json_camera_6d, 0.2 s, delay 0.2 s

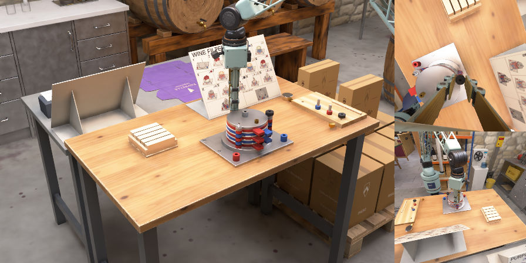R 142 -114 1798, 2 87 49, -5 -49 87, 30. Camera 899, -2 -87 -48
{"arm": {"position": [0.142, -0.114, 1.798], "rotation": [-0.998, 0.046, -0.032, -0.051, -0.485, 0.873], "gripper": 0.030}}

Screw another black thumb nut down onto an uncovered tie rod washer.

{"arm": {"position": [0.141, -0.114, 1.797], "rotation": [-0.916, -0.174, 0.361, 0.400, -0.454, 0.796], "gripper": 0.020}}
